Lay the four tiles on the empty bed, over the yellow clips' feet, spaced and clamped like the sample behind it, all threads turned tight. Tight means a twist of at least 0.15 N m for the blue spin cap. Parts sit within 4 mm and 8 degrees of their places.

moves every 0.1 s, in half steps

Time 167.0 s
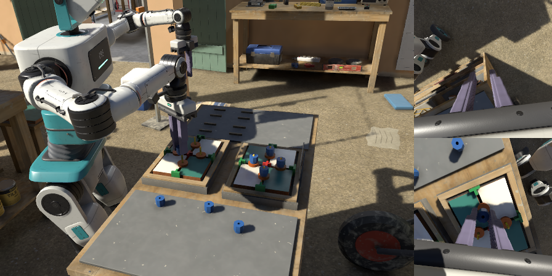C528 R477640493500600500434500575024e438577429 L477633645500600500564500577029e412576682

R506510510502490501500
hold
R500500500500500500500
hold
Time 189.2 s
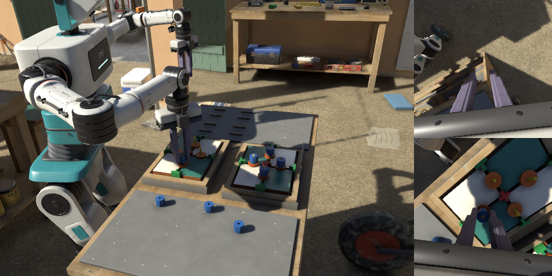C528 R478648494500600501595500532024e439581429 L477633645500600500564500577029e412576682

R500500500500612500500
R500500500500610500500
R500500500499610502500
R500500500500610500500
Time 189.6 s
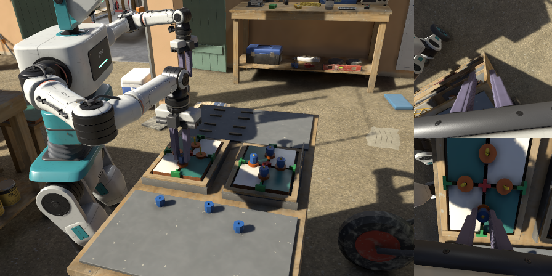C528 R478648494500600501587501451024e439581429 L477633645500600500564500577029e412576682

R500500500500610500500e500496500
R501500498500612500500
R501500498499612502500
R500500500499610502500
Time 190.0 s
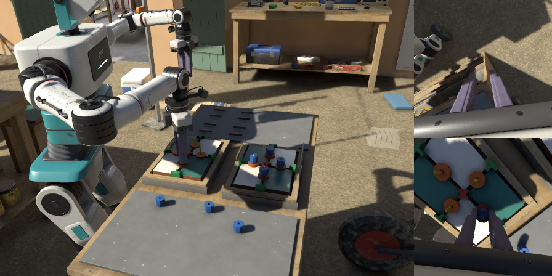C528 R478648494500600501532501405024e439581429 L476633645500600500564500577029e412576682

R500500500500610500500
R500500500500610500500e500494500
R500500500500612500500
R500500500499612502500
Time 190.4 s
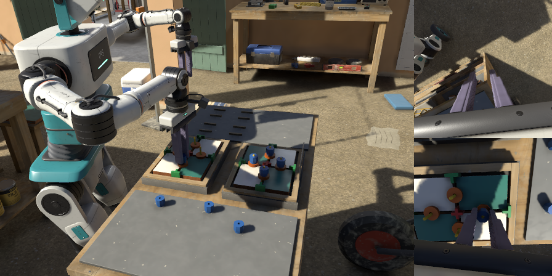C528 R478648494500600501442501418024e438581429 L477633645500600500564500577029e412576682

R500500500499610502500
R500500500500610500500
R500500500500612500500
R500500500500606500512e500498500
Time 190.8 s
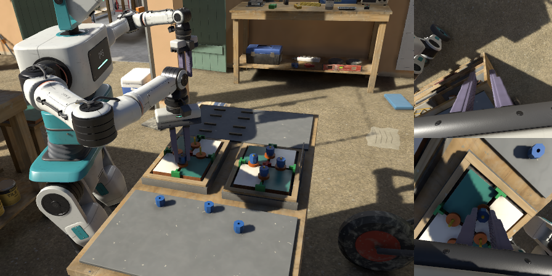C528 R478648494500600501401501488024e439582429 L477633645500600500564500577029e412576682

R500500500500576500500
R500500500500544500500
R500500500500520500500
hold
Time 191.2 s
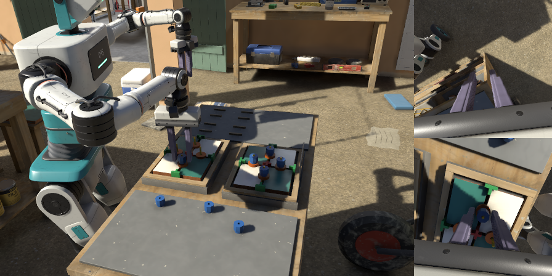C528 R478648494501600500402501518036e439581429 L477633645500600500564500577029e412576682

hold
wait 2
R500500500500456500500
R500500500500412500500
R500500500500398500500
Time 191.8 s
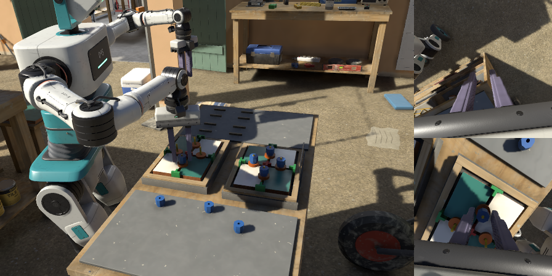C528 R478648494501600501401501485036e439582429 L477633645500600500564500577029e412576682

R500500500500402500500e502492501
R500500500500426500500
R500500500500450500500
R500500500500462500500
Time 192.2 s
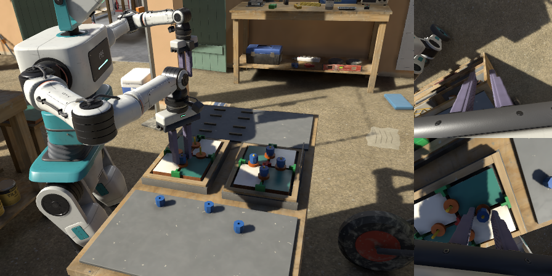C528 R478648494500600501425501434036e439581429 L477633645500600500564500577029e412577682

R500500500500466500500
R500500500500466500500
R500500500500462500500
R500500500500438500500
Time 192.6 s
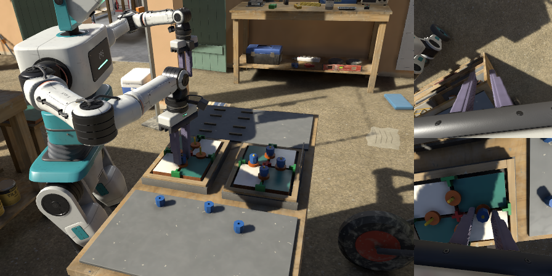C528 R478648494500600501446501416036e439581429 L477633645500600500564500577029e412576682

R500500500501412498500
R500500500501398498500
R501500498499396497500e500492500
R500500500498396499500
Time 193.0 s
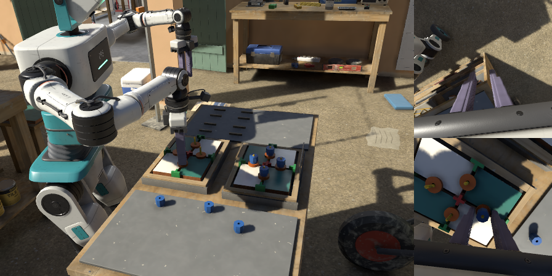C528 R478648494500600501515501401036e439581429 L477633645500600500564500577029e412576682

R500500500500396500500
R500500500500396500500
R500500500500402500500
R500500500500424500500
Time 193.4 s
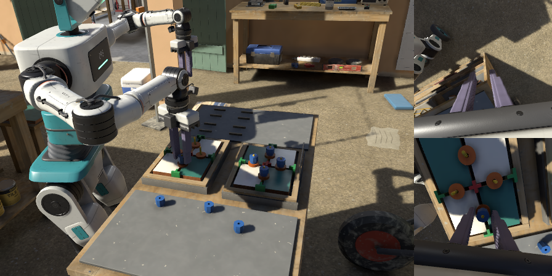C528 R478648494500600500580500439036e439581429 L477633645500600500564500577029e412576682

R500500500500450500500
R500500500500464500500
R500500500500466500500
R500500500500466500500
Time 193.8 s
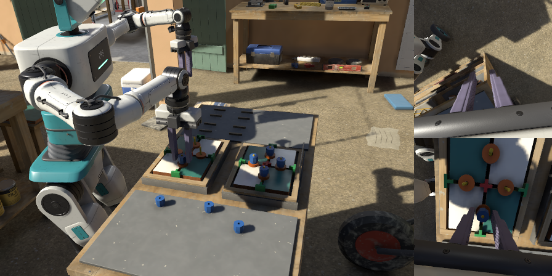C528 R478648494500600500595500469036e439581429 L477633645500600500564500577029e412576682

R500500500500462500500
R500500500500438500500e498492496
R500500500500412500500
R500500500500398500500
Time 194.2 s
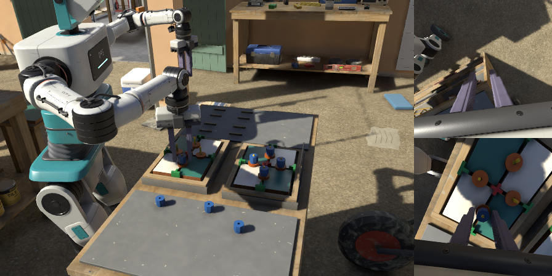C528 R478648494500600500599500515036e439580429 L477633645500600500564500577029e412576682

R500502500500402500464
R500500500501434498500
R498500499500468500500
hold
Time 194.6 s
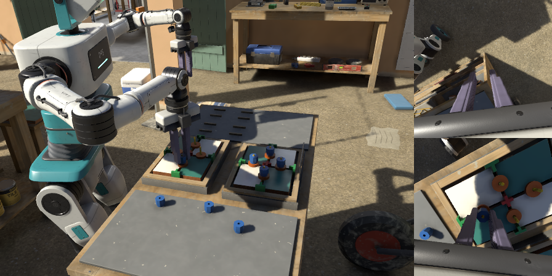C528 R478648494500600500579500562025e439581429 L476633645500600500564500577029e412576682

R500500500500500500500
R500500500500514500500
R500500500500528500500
R500500500500534500500
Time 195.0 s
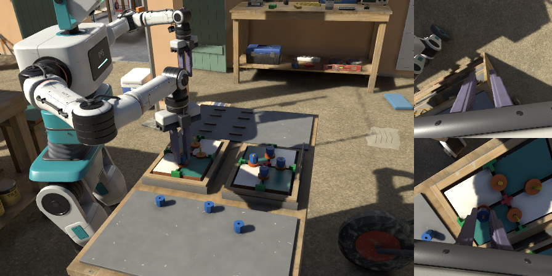C528 R478648494500600500584500554024e439581429 L477633645500600500564500577029e412576682

R500500500500534500500
R500500500500534500500
R500500500500538500500
R500500500500562500500e502492501
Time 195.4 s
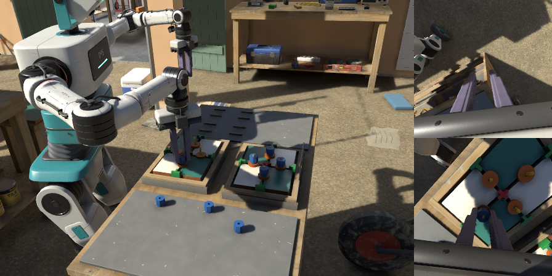C528 R478648494500600500596500529024e439581429 L477633645500600500564500577029e412576682

R500500500500582500500
R500500500500570500500
R500500500500548500500
R500500500500536500500
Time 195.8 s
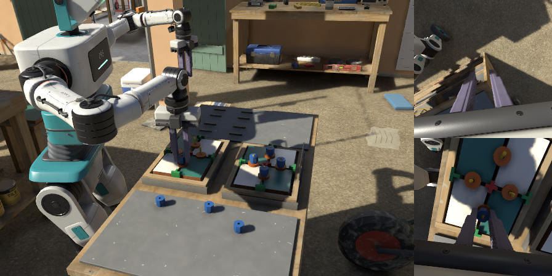C528 R478648494500600500598500480024e439581429 L477633645500600500564500577029e412576682

R500500500500532500500
R500500500502532501500
R500500500502538501500
R500500500500562500500
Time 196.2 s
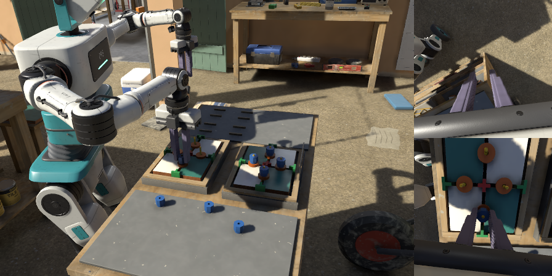C528 R478648494500600501589501455024e439581429 L477633645500600500564500577029e412576682

R500500500499588502500
R500500500499598502500
R500500500500600500500e500494500
R500500500500602500500
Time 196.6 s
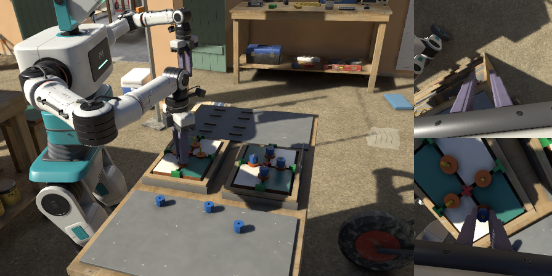C528 R477648494500600501539501408024e439581429 L477633645500600500564500577029e412576682

R500500500500602500500
R501500498500602500500
R501500498500602500500
R501500498500602500500
